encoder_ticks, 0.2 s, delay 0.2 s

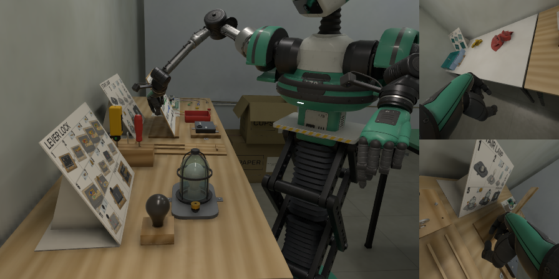R joints 40 120 -77 110 63 -75 117, 135 -679 144, -21 -2 -98, -38 -92 10, 7, tips 17 31 106, 18 63 108, 6 43 74, -10 40 66, -21 39 59. L joints 57 75 -51 127 57 -74 50, 459 258 240, 0 0 -100, -100 0 0, 15, tips 15 -26 125, 15 -68 126, 6 -43 74, -10 -40 66, -21 -39 59. Torso joints 310. Base. Camera 1096 363 488, -76 -58 -31, -62 79 4
2506,3415,1172,3294,2768,1197,3381,7,17,31,106,18,63,108,6,43,74,-10,40,66,-21,39,59,2701,2898,1472,3492,2701,1202,2619,15,15,-26,125,15,-68,126,6,-43,74,-10,-40,66,-21,-39,59,310,0,0,2048

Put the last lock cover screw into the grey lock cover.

2485,3253,1280,3034,2741,1208,3101,7,17,30,106,18,63,108,7,44,73,-10,40,66,-22,39,58,2701,2898,1472,3492,2701,1201,2619,15,15,-26,125,15,-69,126,6,-44,74,-10,-41,66,-21,-40,59,310,0,0,2048
